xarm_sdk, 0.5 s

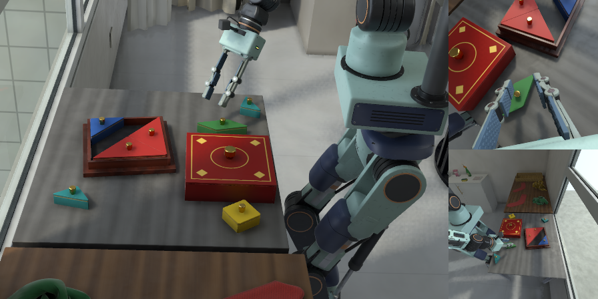R 395 -71 107, 36 46 -81, 80 -60 1, 42. Camera 366 1418 943, 0 -83 -56, -100 -5 7
arm.set_servo_cartesian([394.8, -71.2, 106.6, 179.5, -35.9, 53.4])
arm.set_gripper_position(258)

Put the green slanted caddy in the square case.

arm.set_servo_cartesian([354.1, -81.6, 101.1, 180.0, -35.2, 49.9])
